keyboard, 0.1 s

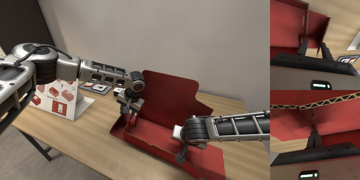R 213 478 281, 17 90 39, -92 0 40, 2. L -41 431 391, -22 97 11, -87 -25 43, 44. Base. Camera 510, 0 59 81, 100 0 0

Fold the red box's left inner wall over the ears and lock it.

R> x2 L> a2 r8 w1 x1
